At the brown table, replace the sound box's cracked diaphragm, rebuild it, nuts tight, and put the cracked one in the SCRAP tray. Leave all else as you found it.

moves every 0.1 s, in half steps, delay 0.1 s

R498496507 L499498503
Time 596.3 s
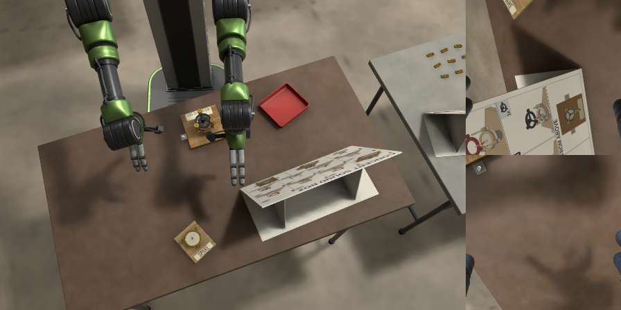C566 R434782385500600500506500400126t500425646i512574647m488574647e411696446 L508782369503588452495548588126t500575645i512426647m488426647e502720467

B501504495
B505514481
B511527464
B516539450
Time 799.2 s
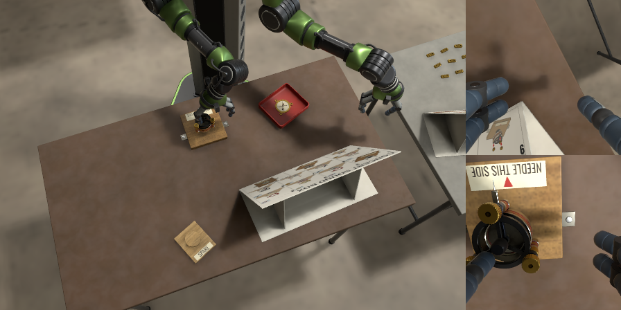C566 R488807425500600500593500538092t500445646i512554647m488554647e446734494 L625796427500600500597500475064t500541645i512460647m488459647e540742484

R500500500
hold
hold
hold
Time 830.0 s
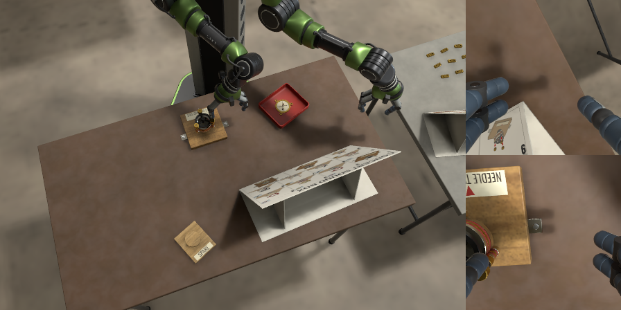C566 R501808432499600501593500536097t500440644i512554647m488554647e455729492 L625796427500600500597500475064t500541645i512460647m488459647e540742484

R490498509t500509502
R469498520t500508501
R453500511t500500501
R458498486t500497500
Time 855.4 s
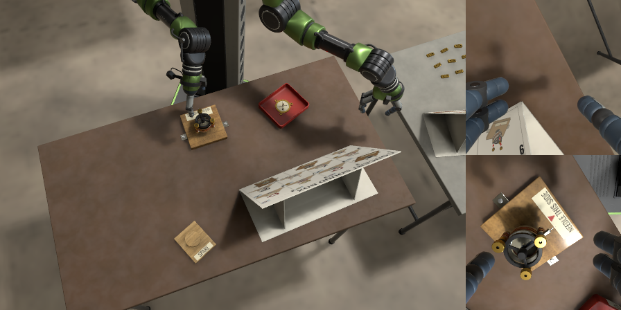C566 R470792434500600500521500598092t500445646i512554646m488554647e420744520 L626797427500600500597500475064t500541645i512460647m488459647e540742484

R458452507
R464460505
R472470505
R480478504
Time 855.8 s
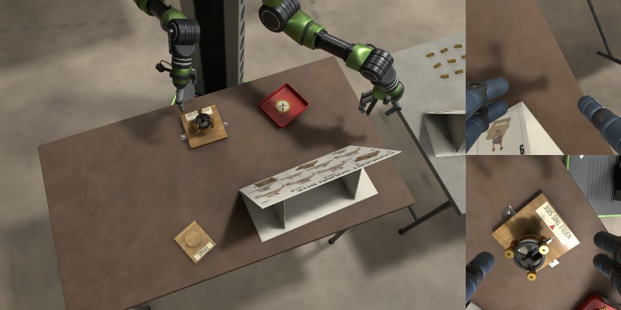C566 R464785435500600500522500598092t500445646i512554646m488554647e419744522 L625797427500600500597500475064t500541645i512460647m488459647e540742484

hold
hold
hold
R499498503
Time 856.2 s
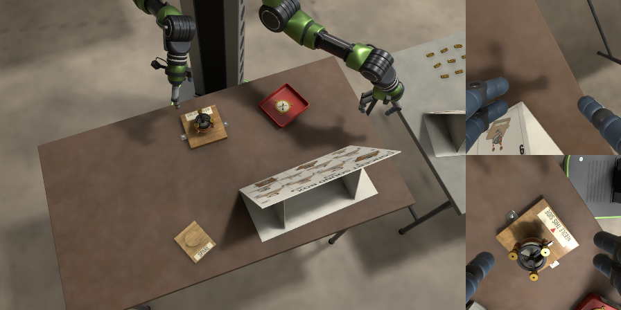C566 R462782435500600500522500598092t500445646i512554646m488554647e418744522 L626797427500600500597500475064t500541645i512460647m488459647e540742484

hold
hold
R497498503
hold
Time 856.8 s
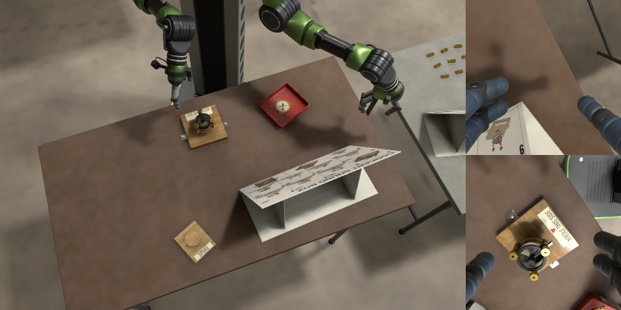C566 R462782435500600500522500598092t500445646i512554646m488554647e418744522 L626797427500600500597500475064t500541645i512460647m488459647e540742484

hold
hold
hold
hold
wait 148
done
